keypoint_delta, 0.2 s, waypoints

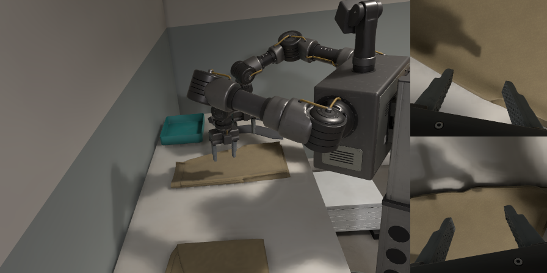R 91 771 1589, 0 100 -2, 96 0 29, 71. L -10 767 1389, -7 100 5, 95 5 32, 70. Base. Camera 867, -5 43 90, 99 11 0

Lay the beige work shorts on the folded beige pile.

R486509492498501511503500491 L515510494508500486502502507 B500500500
